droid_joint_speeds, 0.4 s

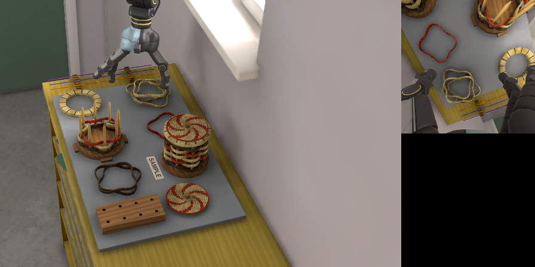R joints -13 76 18 71 -34 49 -103, 749 271 126, -12 -18 -98, -85 53 1, 144, tips 0 -85 176, 30 124 157, 0 82 178, -30 123 159. Torso joints 857. Base. Camera 119 -1235 1315, 38 66 -65, 89 -45 7

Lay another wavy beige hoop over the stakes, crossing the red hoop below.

[-0.05, 0.30, 0.10, -0.56, -0.04, 0.11, -0.35, 0.05, 0.000, 0.000, 0.000, 0.000, 0.000, 0.000, 0.000, 0.000, 0.000, 0.000, 0.003, -0.003, 0.000, 0.000, 0.000, 0.000]
